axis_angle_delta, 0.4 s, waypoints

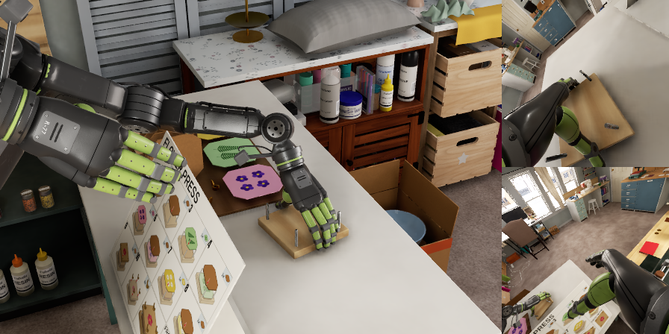R 412 -241 479, 38 68 -63, 82 -56 -11, 96, tips 15 -12 123, 21 106 124, 4 106 125, -13 107 122, -28 104 102. L 620 202 4, 0 3 -100, -54 84 2, 96, tips 15 34 108, 22 -127 109, 4 -126 111, -12 -126 109, -29 -118 91. Base. Camera 580 -899 870, -4 84 -54, 100 3 -4

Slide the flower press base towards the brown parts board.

right position: 0.0 0.1 0.0
left position: 0.0 0.2 0.1; rotation: -0.64 -0.24 0.73 0.2; thumb: -0.1 0.0 0.0; index: -0.1 0.0 -0.1; middle: 0.0 -0.1 -0.1; ring: 0.0 -0.1 -0.1; little: -0.1 -0.2 -0.2
base: 0.0 0.0 0.0
